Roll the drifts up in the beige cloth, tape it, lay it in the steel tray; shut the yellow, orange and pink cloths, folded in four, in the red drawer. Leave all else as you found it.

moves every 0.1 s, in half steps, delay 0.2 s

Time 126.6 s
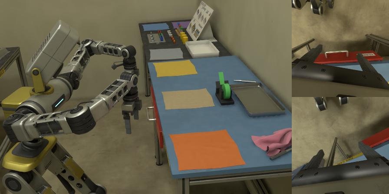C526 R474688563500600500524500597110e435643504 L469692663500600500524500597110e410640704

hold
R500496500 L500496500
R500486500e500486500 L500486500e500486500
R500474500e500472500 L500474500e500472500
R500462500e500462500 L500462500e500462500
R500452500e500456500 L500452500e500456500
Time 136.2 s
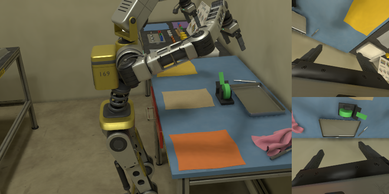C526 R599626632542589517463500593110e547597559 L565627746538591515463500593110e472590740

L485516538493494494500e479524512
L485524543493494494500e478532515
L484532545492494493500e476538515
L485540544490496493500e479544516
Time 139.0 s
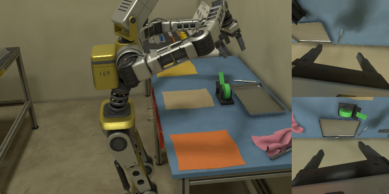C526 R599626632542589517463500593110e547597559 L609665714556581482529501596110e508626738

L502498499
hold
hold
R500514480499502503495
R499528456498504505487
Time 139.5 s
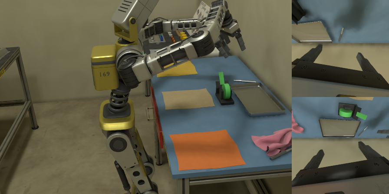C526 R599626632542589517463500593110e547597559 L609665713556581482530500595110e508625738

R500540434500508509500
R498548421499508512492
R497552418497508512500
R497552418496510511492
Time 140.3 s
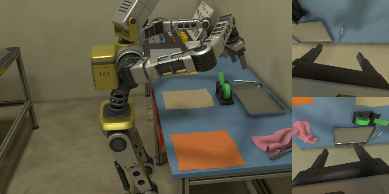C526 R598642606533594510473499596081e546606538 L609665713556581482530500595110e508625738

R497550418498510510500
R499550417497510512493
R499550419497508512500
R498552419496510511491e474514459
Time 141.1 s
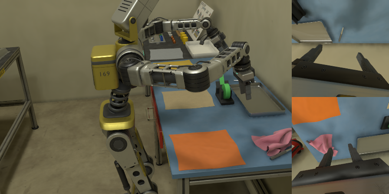C526 R597666568517599503487499599043e535618516 L609665713556581482530500595110e508625738

R498532448497506508500
R500524462498504505500
R500512480
hold
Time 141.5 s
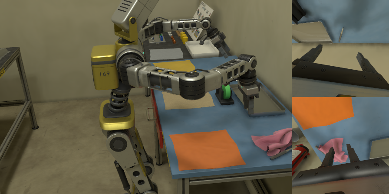C526 R597673556511599501492500600040e533620513 L609665713556581482530500595110e508625738

hold
hold
hold
L512516497500500500489
L525536493500500500471
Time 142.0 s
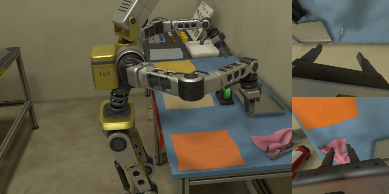C526 R597675553510599501493500600040e532621512 L609665713556581482530500595110e508625738

L538554487
L544564486501500497482
L546568485
L547568487499500498482
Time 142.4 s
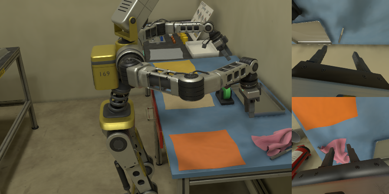C526 R597675554510599501493500600040e532621512 L614671712556581482530500595081e513628735

L547566487499500498500
L546564485500500496491
L539554488
L527540492
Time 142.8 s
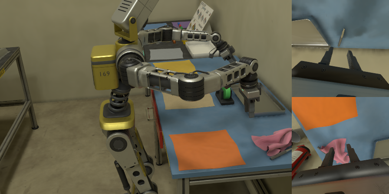C526 R597675554510599501493500600040e532621512 L626688708557580482530500595036e524637724

L514520496
hold
hold
hold
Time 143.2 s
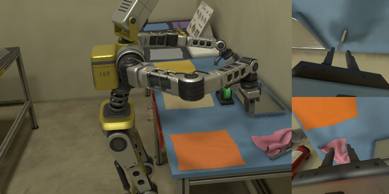C526 R597675554510599501492500600040e532621512 L630695707558579482530500595036e527640719

L506504499
L512512497500500500497
L516520492
L519524493
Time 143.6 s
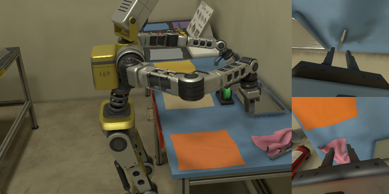C526 R597675554510599501493500600040e532621512 L632696707558579482530500595033e528641717

L516526492499502498500
L511528495
L508524498500500500500
L504518500
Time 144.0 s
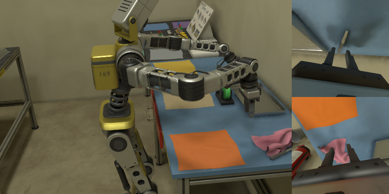C526 R597675554510599501493500600040e532621512 L635701705559579481531500595033e531643711

L502510499
hold
hold
L500498500500500500467
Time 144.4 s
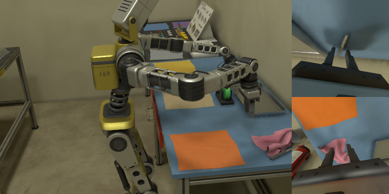C526 R597675554510599501493500600040e532621512 L635704705559579481531500595033e533645707

hold
L500500500
hold
hold
hold
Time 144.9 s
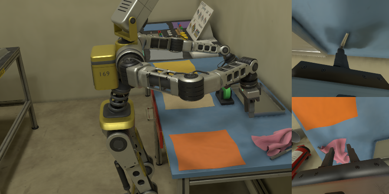C526 R597675553511599501492500600040e532621512 L636703705559578481531500595000e533644707

L500508500501500502530
hold
hold
hold
hold
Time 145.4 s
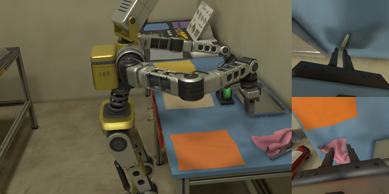C526 R597675554510599501493500600040e532621512 L635704705558579481531500595030e534645707

hold
hold
L501506502
L499510503
L499510503
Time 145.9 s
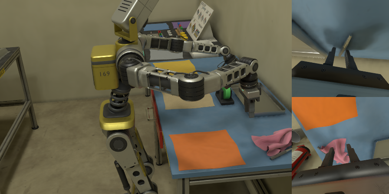C526 R597675554510599501493500600040e532621512 L636704705558579481531500595030e534645706

hold
hold
hold
L502500504
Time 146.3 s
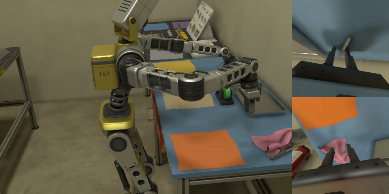C526 R597675554510599501493500600040e532621512 L635705706558579481531500595030e534645705

L503502505
L502502504
hold
hold
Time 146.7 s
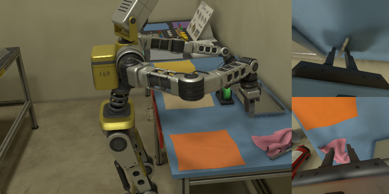C526 R597675554510599501493500600040e532621512 L636706706558579481531500595030e535645704

L500500500500500500470
hold
hold
hold
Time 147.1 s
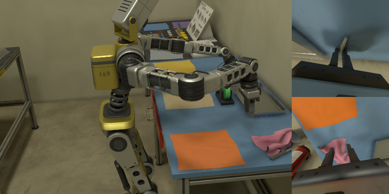C526 R597675554510599501493500600040e532621512 L636706706558579481531500595013e535645704

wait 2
L496484502
L493466503
L491456504499500498500
L489460501e485474543
L494476501e491482524
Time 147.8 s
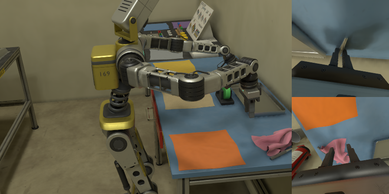C526 R597675554510599501492500600040e532621512 L635701707558579481531500595013e532643711

hold
hold
hold
L479488508500504500500
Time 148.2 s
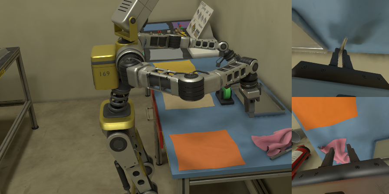C526 R597675554510599501493500600040e532621512 L634697707559579481531500595013e531641714

L457476516500510500500
L436464523500516500500
L424458527500520500500
L416456528500522500500
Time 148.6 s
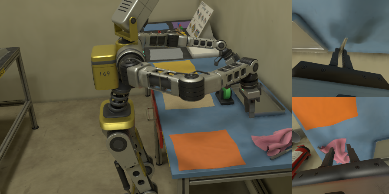C526 R597675554510599501492500600040e532621512 L628694709558579478535500594013e523639724

L415456526498522501500
L412464515498524501500
L410476500498528501500e428482545
L404486488500530500500e430482539
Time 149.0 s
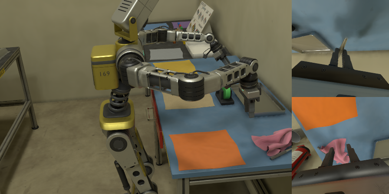C526 R597675554510599501492500600040e532621512 L610685715554579470549500587013e507636738

L402488480500530500500e428482534
L400492476498530501500
L400494476498532501500
L400494476498532501500
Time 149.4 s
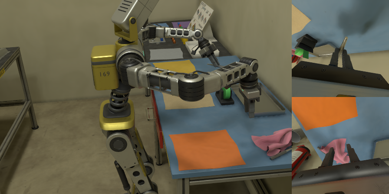C526 R597675554510599501493500600040e532621512 L590682712547579460566499575013e491632745

L401494473500532500500
L409502456500532500500
L418510439498530501500
L426516431498530501500
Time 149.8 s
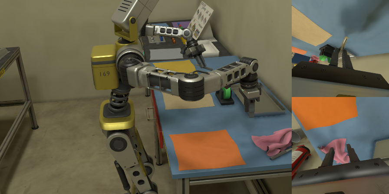C526 R597675554510599501493500600040e532621512 L569681706536579450581499558013e478629748

L426516431500530500500
L426514431500532500500
L426514431500530500500
L428516430498528501500
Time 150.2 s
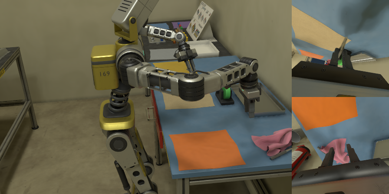C526 R597675554510599501493500600040e532621512 L553684692524579444592499539013e473627749

L432520430498528501500
L441528426500524500500
L449534424501518502500
L455532428500516500500
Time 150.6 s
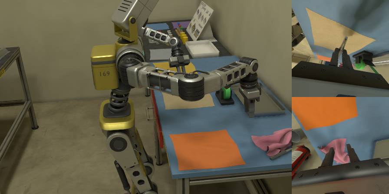C526 R597675554510599501493500600040e532621512 L540687679513579440598500521013e472628749

L461528436500514500500
L470520450500510500500
L479516464498508501500e524510495
L489508481
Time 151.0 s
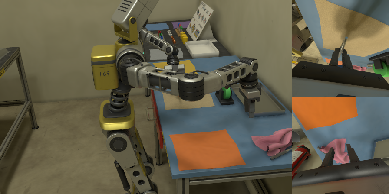C526 R597675554510599501493500600040e532621512 L529695662505579439600500508013e480634747

hold
hold
hold
L500516500
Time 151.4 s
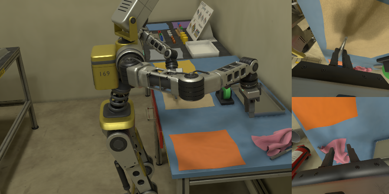C526 R597675554510599501492500600040e532621512 L527696658503578438600500505013e482634747

L503534501
L504540500
L503536501
L503522501
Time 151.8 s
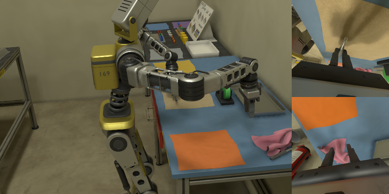C526 R597675554510599501493500600040e532621512 L527702658503578438600500505013e483637746

L500508500
hold
hold
L500500500500500500510
L500500500500500500509
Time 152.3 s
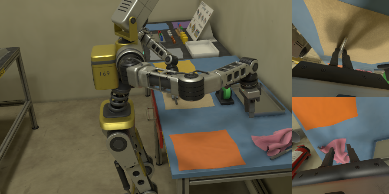C526 R597675554510599501493500600040e532621512 L528705658503579438600500505013e484638746

hold
hold
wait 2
L501480506
L500458515502500499504
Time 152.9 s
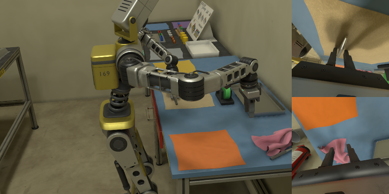C526 R597675554510599501493500600040e532621512 L528705658503578438600500505022e484638746

L502444528504500500500
L504440538505498502506
L508442549510496502500
L509446558512494501503
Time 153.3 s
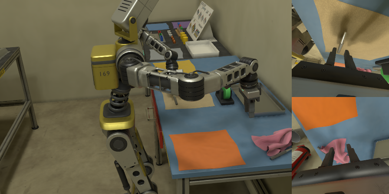C526 R597675554510599501493500600040e532621512 L528698662504579439600500506026e481634747

L511448561512494501500
L512448563512494501503
L512446563512494501500
L511448561512494503503
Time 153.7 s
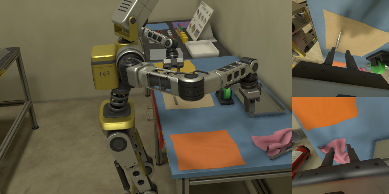C526 R597675554510599501493500600040e532621512 L530684675505585447600500510036e470626749

L510452555512496503500
L510458550512496501500
L510466540509496500500
L506476526
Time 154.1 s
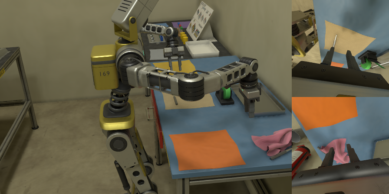C526 R597675554510599501493500600040e532621512 L532674686506589454599501514039e467624749

L502488514503498501500
hold
hold
hold
